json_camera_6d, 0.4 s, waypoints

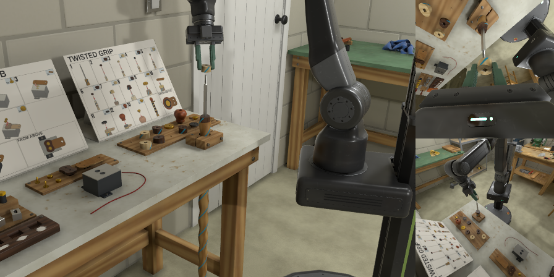R -5 -226 1470, 6 100 -5, 98 -5 17, 30. Base. Camera 600, 2 -93 -37
{"arm": {"position": [-0.005, -0.226, 1.470], "rotation": [-0.165, 0.054, 0.985, 0.985, -0.049, 0.167], "gripper": 0.030}, "base": [0.000, 0.000, 0.000]}

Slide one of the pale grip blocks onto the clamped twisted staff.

{"arm": {"position": [-0.008, -0.144, 1.503], "rotation": [-0.141, 0.054, 0.989, 0.989, -0.040, 0.143], "gripper": 0.000}, "base": [0.000, 0.000, 0.000]}
